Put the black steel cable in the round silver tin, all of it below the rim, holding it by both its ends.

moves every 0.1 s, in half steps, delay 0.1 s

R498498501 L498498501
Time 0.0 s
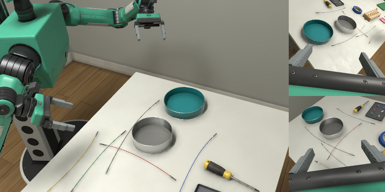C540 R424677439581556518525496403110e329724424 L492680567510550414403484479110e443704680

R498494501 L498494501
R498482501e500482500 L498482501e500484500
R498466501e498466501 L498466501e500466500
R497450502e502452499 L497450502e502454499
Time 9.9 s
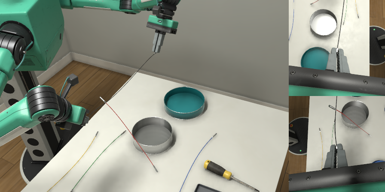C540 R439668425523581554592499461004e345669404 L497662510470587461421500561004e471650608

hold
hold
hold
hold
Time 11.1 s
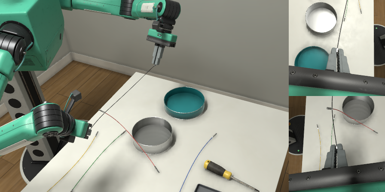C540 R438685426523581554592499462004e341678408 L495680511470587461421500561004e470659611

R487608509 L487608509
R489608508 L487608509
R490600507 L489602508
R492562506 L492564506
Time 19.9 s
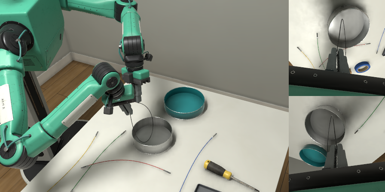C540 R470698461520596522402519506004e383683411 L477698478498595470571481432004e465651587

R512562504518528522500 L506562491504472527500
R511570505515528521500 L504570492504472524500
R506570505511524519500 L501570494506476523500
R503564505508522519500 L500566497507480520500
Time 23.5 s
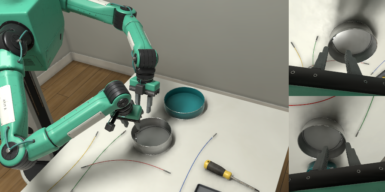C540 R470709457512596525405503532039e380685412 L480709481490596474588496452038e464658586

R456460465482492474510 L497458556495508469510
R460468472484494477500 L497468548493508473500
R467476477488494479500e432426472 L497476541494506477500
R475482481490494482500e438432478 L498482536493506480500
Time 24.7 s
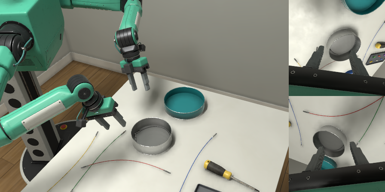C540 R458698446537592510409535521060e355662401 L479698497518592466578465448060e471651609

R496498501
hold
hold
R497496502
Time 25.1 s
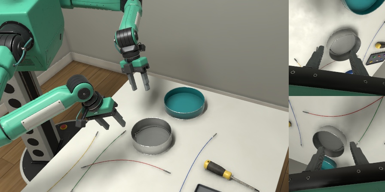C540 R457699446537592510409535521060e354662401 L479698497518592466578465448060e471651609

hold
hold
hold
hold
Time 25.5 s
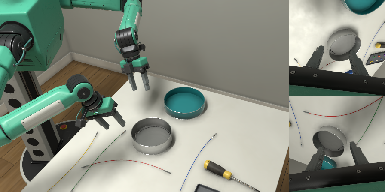C540 R457698446537592510409535521060e354662401 L479698497518592466578465448060e471651609

hold
hold
hold
hold
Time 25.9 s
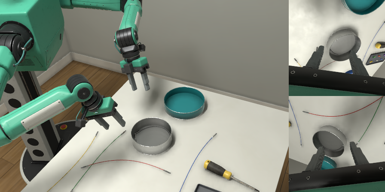C540 R457698446537592510409535521060e354662401 L479698497518592466578465448060e471651609

hold
hold
hold
hold
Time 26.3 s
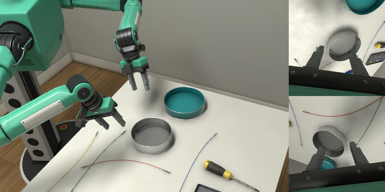C540 R457698446537592510409535521060e354662401 L479698497518592466578465448060e471651609

R486500498492482496500
R475502493483464493497
R466506490478454489500
R464508491475450488496
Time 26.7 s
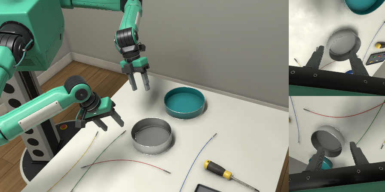C540 R455699445538592509408538508059e351662401 L480698497518592466578465448060e471651609

R465512488474448487500
R466512490472446488500
R466514490473446490500
R466516490473448490496
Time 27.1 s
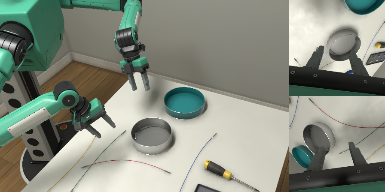C540 R448701443543590508416543467055e340673406 L479698497518592466578465448060e471651609

R466518490475448488500
R464520491475448488500
R466522490474448487500e445514529
R466524490472446488496
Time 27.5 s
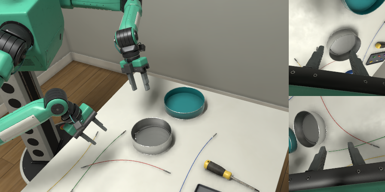C540 R441705441547588509439540431051e329680412 L479698497518592466578465448060e471651609

R464526491473446490500
R464528491475448488500
R466530490475448488500
R466534490472446488500
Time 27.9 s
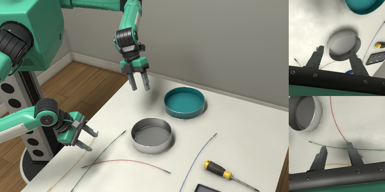C540 R434711438550586512473528408047e317682419 L479698497518592466578465448060e471651609

R464536491472446488500e455506534
R464536491475448488500e458520542
R467534491478452489500e465512534
R471532493479458491500e472512530
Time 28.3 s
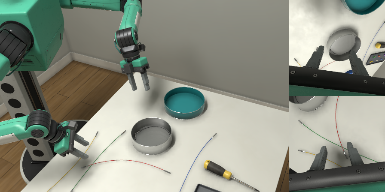C540 R427719436551584515513510401047e306684426 L479698497518592466578465448060e471651609

R482520495487474495500e487510519
hold
hold
hold
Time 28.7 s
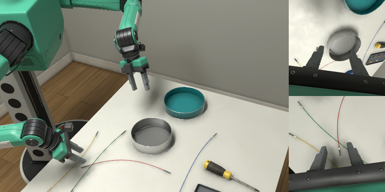C540 R423724435552584518532500405047e302685431 L479698497518592466578465448060e471651609

hold
hold
hold
R500496503
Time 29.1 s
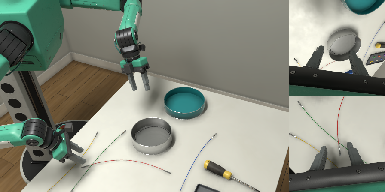C540 R423724435551584518532500405047e302685431 L479698497518592466578465448060e471651609

hold
R500498503
hold
hold
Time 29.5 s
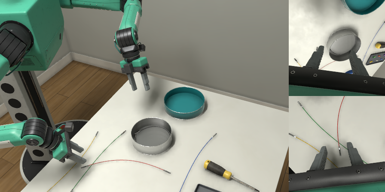C540 R423723435551584518532500405047e303685431 L479698497518592466578465448060e471651609

hold
hold
hold
hold
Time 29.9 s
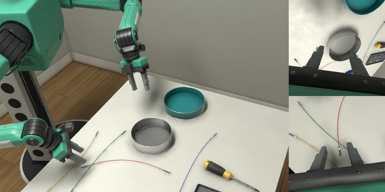C540 R424724435551584518532500405047e303686431 L479698497518592466578465448060e471651609

hold
hold
hold
hold
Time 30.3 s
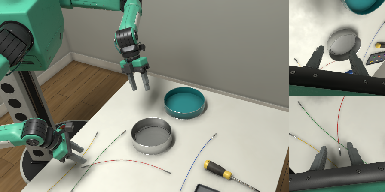C540 R424724435551584518532500405047e303686431 L479698497518592466578465448060e471651609

hold
hold
hold
hold
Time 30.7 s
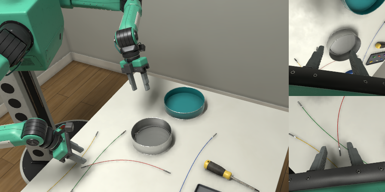C540 R424724435551584518532500405047e303686431 L479698497518592466578465448060e471651609

hold
hold
hold
R497522500499500498472
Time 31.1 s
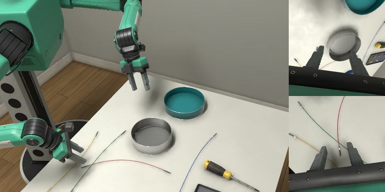C540 R424724435551584518532500405047e303686431 L479698497518592466578465448060e471651609

R496544498499502498500
R494550499
R497538500500502500500
R498528501
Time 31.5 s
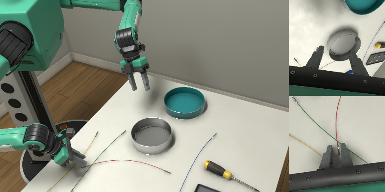C540 R423731434552584517531500405019e302688433 L479698497518592466578465448060e471651609

R498518501
R497514502
R498514501
hold
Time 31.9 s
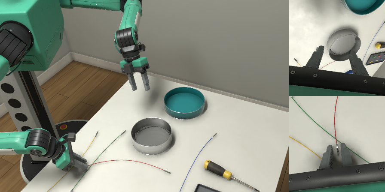C540 R423736434552584517531500405019e302689434 L479698497518592466578465448060e471651609

hold
hold
hold
hold
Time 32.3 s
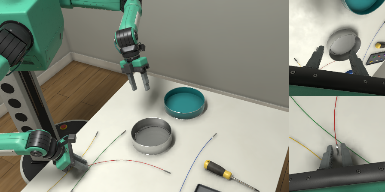C540 R423737434552584517531500405018e302689434 L479698497518592466578465448060e471651609

hold
hold
hold
R498498501500500500496
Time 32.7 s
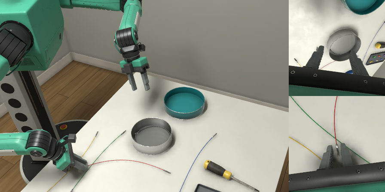C540 R423737434552584517531500405018e302689434 L479698497518592466578465448060e471651609

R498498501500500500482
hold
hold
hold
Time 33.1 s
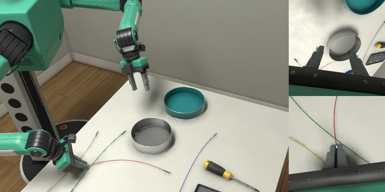C540 R423737434552584517531500405004e302689434 L479698497518592466578465448060e471651609

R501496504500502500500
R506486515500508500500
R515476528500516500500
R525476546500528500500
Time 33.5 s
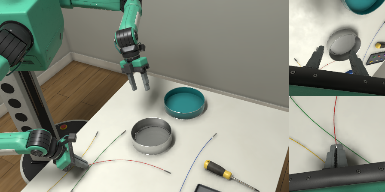C540 R424736435552584516529500404004e302690435 L479698497518592466578465448060e471651609

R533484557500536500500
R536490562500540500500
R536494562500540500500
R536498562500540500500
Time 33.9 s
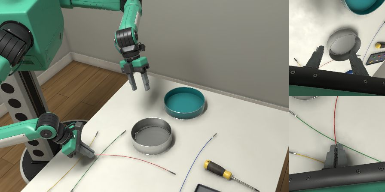C540 R430733445554584503505500400005e309701439 L479698497518592466578465448060e471651609

R535504561500538500500
R530512553500532500500
R522516538502524499500
R509512520e522524521
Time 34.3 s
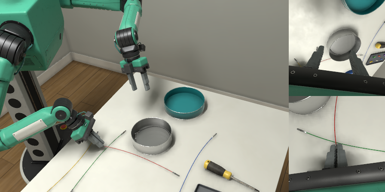C540 R438734457553584488479500402004e321717449 L479698497518592466578465448060e471651609

R503504508500504500500e510508503
Re505500497
R498498501
hold
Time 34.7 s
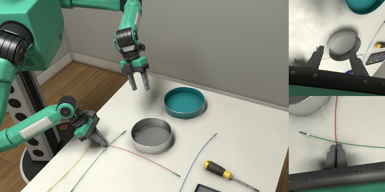C540 R439736460552584485473500404004e324720452 L479698497518592466578465448060e471651609

hold
hold
hold
hold
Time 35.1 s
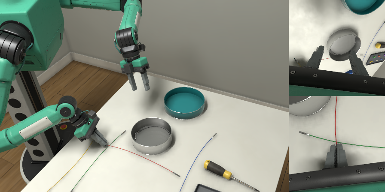C540 R439736460552584485473500404004e324720452 L479698497518592466578465448060e471651609

hold
hold
hold
hold
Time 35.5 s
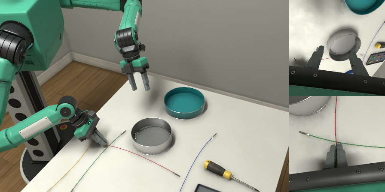C540 R439736460552584485473500404004e324720452 L479698497518592466578465448060e471651609

hold
hold
R498498501500500500514
hold
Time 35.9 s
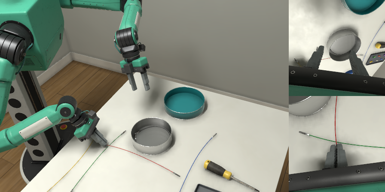C540 R439736460552584485473500404004e324720452 L479698497518592466578465448060e471651609

hold
hold
hold
hold
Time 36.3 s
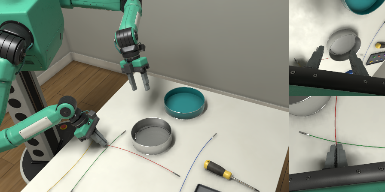C540 R439736460552584485473500404004e324720452 L479698497518592466578465448060e471651609

R498496501
R498476497500494500500
R498450490500488500518
R495428472500478500500
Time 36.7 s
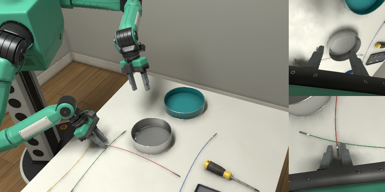C540 R439735459553584486474500403018e324719451 L479698497518592466578465448060e471651609

R493416456498468501517
R493414444497462500500
R493418441500460500507
R492424437500460500500e497444443
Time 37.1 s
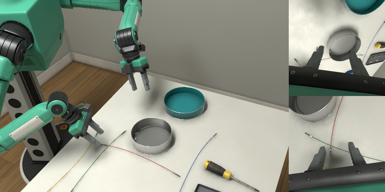C540 R438719451554584497495499400053e324708436 L479698497518592466578465448060e471651609

R492430437500462500500
R495452457499474498500
R497478485499488498500
R498496501
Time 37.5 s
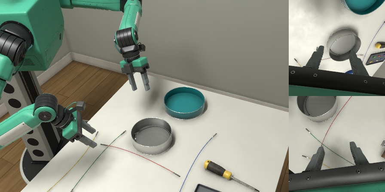C540 R437705439553584511520500402060e324698426 L479698497518592466578465448060e471651609

hold
hold
hold
R498500501
